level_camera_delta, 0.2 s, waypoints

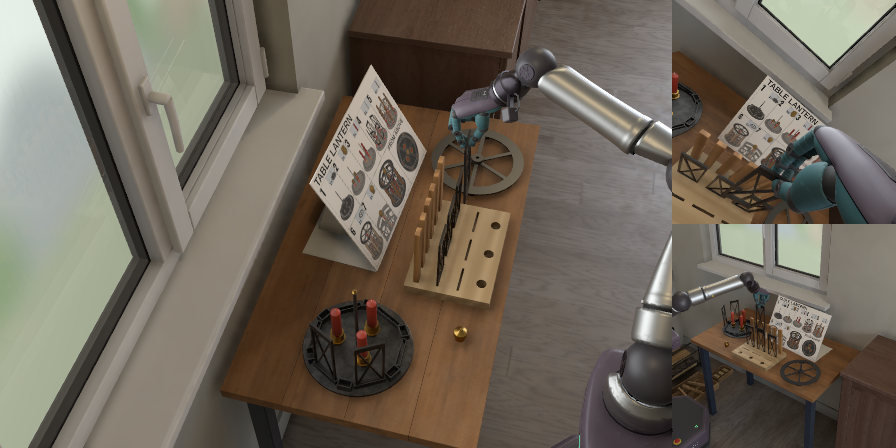R 209 1269 1279, 0 100 0, -96 0 30, 0, tips 15 39 124, 24 54 126, 7 54 125, -10 41 57, -22 41 52. Base. Camera 1631, -4 77 64, 100 5 0

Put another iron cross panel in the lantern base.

R453463446500499500499t502514495i498493497m499495497r500500500l500501499 B500500500
